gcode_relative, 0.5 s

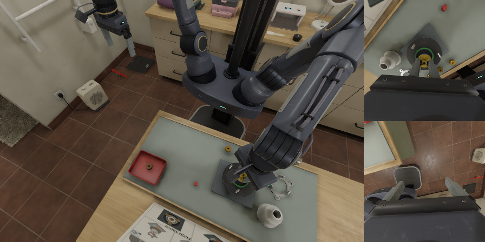R 380 -336 281, 0 0 -100, 0 -100 0, 110. L 504 267 119, 0 0 -100, -56 -83 0, 21. Base. Camera 722 190 662, -43 -32 -84, -57 82 -2

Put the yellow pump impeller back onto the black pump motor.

T2 G91 G1 X0.2 Y0.3 Z-13.3 A0.0 B0.0 C0.0 S36.4
